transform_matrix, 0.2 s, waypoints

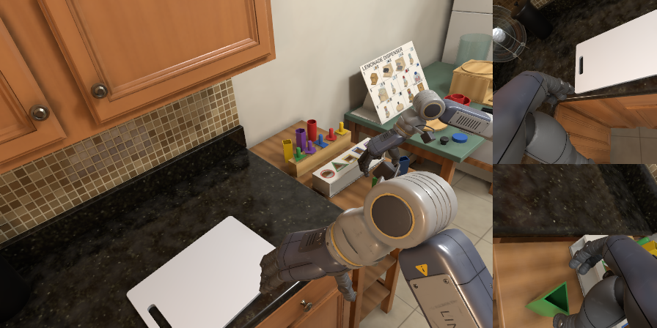R 446 -307 116, 0 0 -100, 94 34 0, 61, tips 15 9 124, 24 85 126, 6 85 125, -10 40 66, -21 39 60. L 497 275 336, 0 0 -100, -100 0 0, 96, tips 15 12 123, 21 -106 124, 4 -106 125, -13 -107 122, -28 -104 102. Base. Camera 401 558 795, 41 -70 -59, -90 -41 -15
right matrix: -0.341 0.940 -0.003 0.446 0.940 0.341 0.002 -0.307 0.003 -0.002 -1.000 0.116; gripper: 0.061; thumb: 0.015 0.009 0.124; index: 0.024 0.085 0.126; middle: 0.006 0.085 0.125; ring: -0.010 0.040 0.066; little: -0.021 0.039 0.060
left matrix: -0.001 -1.000 -0.003 0.497 -1.000 0.001 -0.002 0.275 0.002 0.003 -1.000 0.336; gripper: 0.096; thumb: 0.015 0.012 0.123; index: 0.021 -0.106 0.124; middle: 0.004 -0.106 0.125; ring: -0.013 -0.107 0.122; little: -0.028 -0.104 0.102
base: 0.000 0.000 0.000

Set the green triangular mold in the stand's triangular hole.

right matrix: -0.340 0.940 -0.005 0.446 0.940 0.340 0.001 -0.308 0.003 -0.004 -1.000 0.115; gripper: 0.055; thumb: 0.015 0.015 0.124; index: 0.024 0.081 0.126; middle: 0.007 0.080 0.125; ring: -0.010 0.041 0.066; little: -0.021 0.040 0.060
left matrix: -0.001 -1.000 -0.002 0.496 -1.000 0.001 -0.002 0.275 0.002 0.002 -1.000 0.336
